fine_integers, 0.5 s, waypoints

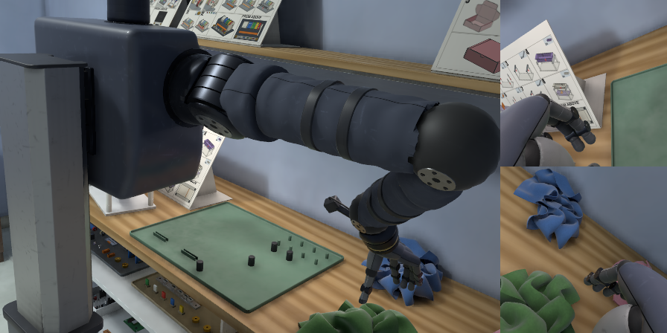R 359 -403 152, 0 0 -100, 98 -19 0, 96, tips 15 -12 123, 21 106 124, 4 106 125, -13 107 122, -28 104 102. L 436 279 200, 4 3 -100, -93 -37 -4, 20, tips 16 -29 125, 24 -64 125, 6 -64 125, -10 -40 66, -22 -39 59. Base. Camera -450 -694 653, 74 60 -31, 65 -76 8
35918,-40286,15189,24276,19929,20,9600,1497,-1197,12309,2110,10564,12424,396,10618,12530,-1254,10668,12163,-2812,10436,10223,43613,27914,20005,-25708,17335,-236,1987,1554,-2947,12477,2411,-6424,12514,622,-6445,12531,-994,-4020,6603,-2161,-3946,5932,0,0,0

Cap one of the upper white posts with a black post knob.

35925,-40309,15176,24279,19930,25,9600,1493,-1193,12310,2112,10562,12425,393,10616,12531,-1256,10666,12164,-2814,10435,10224,43516,10015,13191,-20794,23425,-189,2005,1551,-2954,12476,2339,-6512,12521,619,-6449,12528,-997,-4022,6592,-2117,-3949,5908,2,10,-3
